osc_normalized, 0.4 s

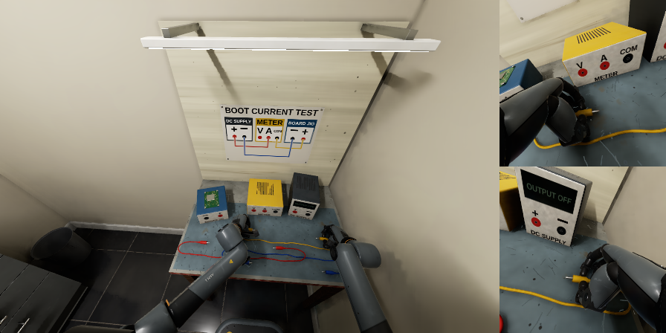R 472 -302 -2, 10 30 -95, 95 -32 0, 0, tips 17 34 106, 25 56 108, 6 44 72, -13 40 64. L 494 39 -2, 5 -31 -95, -98 -19 1, 0, tips 18 -33 106, 25 -55 108, 6 -44 71, -13 -41 63. Base. Camera 131 6 744, 73 5 -68, 7 -100 0

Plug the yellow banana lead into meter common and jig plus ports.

[-0.003, 0.002, 0.090, 0.000, 0.000, 0.000, 1.00, 0.000, -0.007, 0.008, -0.004, 0.001, 0.005, 0.000, 0.001, -0.029, -0.001, 0.001, -0.029, 0.003, 0.000, 0.093, 0.000, 0.000, 0.000, 1.00, -0.002, -0.010, -0.001, -0.001, 0.011, -0.002, 0.000, 0.000, -0.024, 0.000, 0.000, -0.017, 0.000, 0.000, 0.000]
